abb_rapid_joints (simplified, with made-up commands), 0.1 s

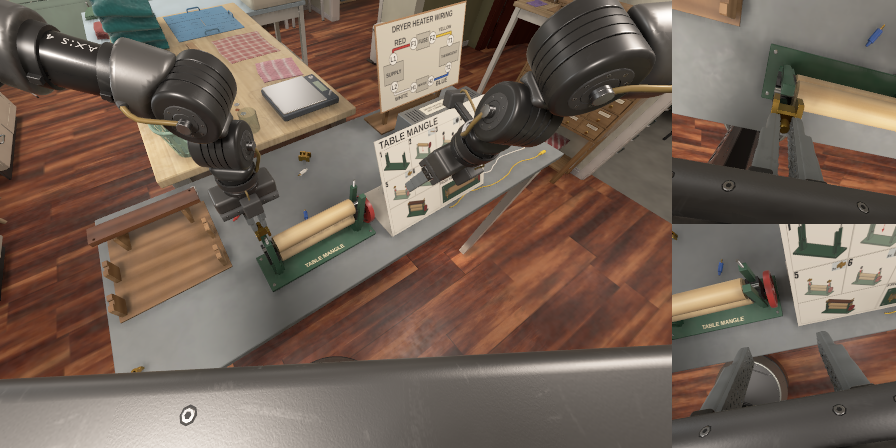R joints 111 42 -102 133 -69 -9 -30, 484 -203 308, 37 21 -91, 50 -87 0, 64. L joints 110 21 -114 121 -67 8 37, 441 151 231, -1 0 -100, 50 -87 -1, 10. Torso joints 876. Base. Camera 121 -3 693, 56 -3 -83, -5 -100 0
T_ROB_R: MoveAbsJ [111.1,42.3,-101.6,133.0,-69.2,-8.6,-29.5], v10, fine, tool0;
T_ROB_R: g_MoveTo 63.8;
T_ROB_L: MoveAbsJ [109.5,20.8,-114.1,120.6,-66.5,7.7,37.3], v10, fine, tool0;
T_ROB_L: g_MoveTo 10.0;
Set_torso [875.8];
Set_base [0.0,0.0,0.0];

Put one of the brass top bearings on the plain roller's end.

T_ROB_L: MoveAbsJ [107.2,20.9,-114.9,120.4,-65.8,4.5,36.9], v100, fine, tool0;
T_ROB_L: g_MoveTo 0.0;
